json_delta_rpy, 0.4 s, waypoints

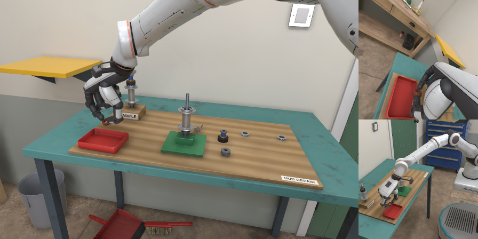R 540 642 82, 7 -4 -100, 37 93 -1, 11, tips 24 43 155, 25 86 157, 9 64 89, -14 61 79, -31 59 72. Base. Camera -74 291 401, 90 17 -41, 20 -98 4

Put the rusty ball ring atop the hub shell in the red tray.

{"arm": {"position": {"x": -1.6, "y": 7.8, "z": -22.0}, "rotation": {"roll": 0.8, "pitch": -0.6, "yaw": 0.3}, "grip": 0.00, "thumb": {"thumb_x": 1.0, "thumb_y": 13.8, "thumb_z": -6.0}, "index": {"index_x": 2.1, "index_y": -13.1, "index_z": -6.2}, "middle": {"middle_x": 0.0, "middle_y": 0.0, "middle_z": -0.1}, "ring": {"ring_x": -0.2, "ring_y": 0.4, "ring_z": -0.4}, "little": {"little_x": 0.5, "little_y": 0.0, "little_z": 0.0}}, "base": {"forward": 0.0, "left": -0.1, "turn_left": 0.0}}
